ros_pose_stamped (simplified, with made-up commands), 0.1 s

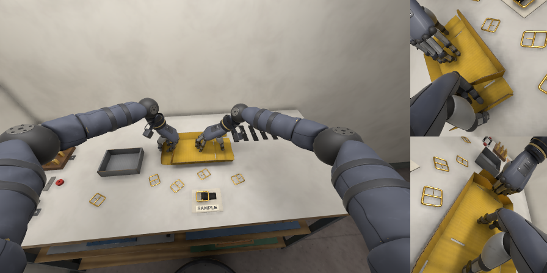R 598 -30 14, 1 0 -100, 0 100 0, 92, tips 14 -4 125, 22 98 127, 4 108 124, -13 102 122, -28 101 104. L 583 176 23, -3 36 -93, -8 93 36, 9, tips 15 -25 125, 16 -56 125, 6 -44 73, -9 -41 65, -21 -39 59. Base. Head 0 46. Camera 123 0 581, 70 0 -72, 0 -100 0
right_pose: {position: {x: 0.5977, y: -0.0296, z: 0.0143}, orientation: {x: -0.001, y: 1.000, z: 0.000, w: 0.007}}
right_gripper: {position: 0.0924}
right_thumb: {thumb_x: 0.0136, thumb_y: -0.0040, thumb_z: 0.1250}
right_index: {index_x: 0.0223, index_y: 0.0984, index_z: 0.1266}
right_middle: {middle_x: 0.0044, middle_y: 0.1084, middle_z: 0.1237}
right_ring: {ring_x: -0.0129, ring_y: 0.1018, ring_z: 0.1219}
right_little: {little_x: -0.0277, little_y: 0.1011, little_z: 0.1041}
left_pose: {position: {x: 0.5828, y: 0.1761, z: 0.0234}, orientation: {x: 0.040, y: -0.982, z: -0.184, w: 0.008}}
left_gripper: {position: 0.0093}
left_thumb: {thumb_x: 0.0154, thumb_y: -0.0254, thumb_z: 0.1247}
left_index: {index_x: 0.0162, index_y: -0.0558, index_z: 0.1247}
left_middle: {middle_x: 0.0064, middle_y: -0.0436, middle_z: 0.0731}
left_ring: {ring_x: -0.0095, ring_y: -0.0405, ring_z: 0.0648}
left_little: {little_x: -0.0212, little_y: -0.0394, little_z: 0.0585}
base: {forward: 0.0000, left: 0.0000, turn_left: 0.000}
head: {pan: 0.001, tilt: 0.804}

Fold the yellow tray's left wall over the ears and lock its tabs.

right_pose: {position: {x: 0.5975, y: -0.0359, z: -0.0148}, orientation: {x: 0.000, y: 1.000, z: -0.016, w: 0.000}}
right_gripper: {position: 0.0769}
right_thumb: {thumb_x: 0.0147, thumb_y: 0.0098, thumb_z: 0.1270}
right_index: {index_x: 0.0203, index_y: 0.0928, index_z: 0.1278}
right_middle: {middle_x: 0.0044, middle_y: 0.1007, middle_z: 0.1257}
right_ring: {ring_x: -0.0128, ring_y: 0.1020, ring_z: 0.1218}
right_little: {little_x: -0.0275, little_y: 0.1005, little_z: 0.1044}
left_pose: {position: {x: 0.5817, y: 0.1853, z: 0.0424}, orientation: {x: 0.041, y: -0.992, z: -0.115, w: 0.007}}
left_gripper: {position: 0.0116}
left_thumb: {thumb_x: 0.0154, thumb_y: -0.0278, thumb_z: 0.1249}
left_index: {index_x: 0.0152, index_y: -0.0658, index_z: 0.1257}
left_middle: {middle_x: 0.0064, middle_y: -0.0435, middle_z: 0.0732}
left_ring: {ring_x: -0.0095, ring_y: -0.0405, ring_z: 0.0650}
left_little: {little_x: -0.0212, little_y: -0.0394, little_z: 0.0595}
